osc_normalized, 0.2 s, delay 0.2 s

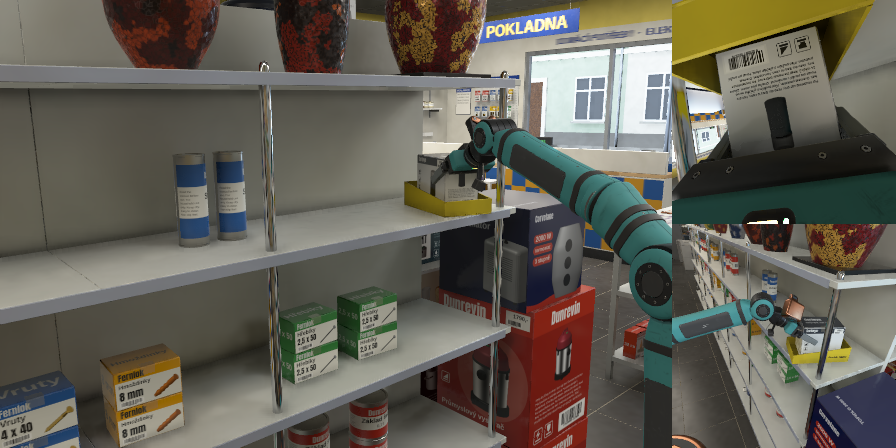R 382 -661 1325, 36 -78 -52, 91 42 0, 99. Camera 517 920 1510, 11 -97 -19, -99 -11 -2

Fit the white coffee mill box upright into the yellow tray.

[-0.002, 0.000, -0.001, 0.000, 0.000, 0.000, -1.00]
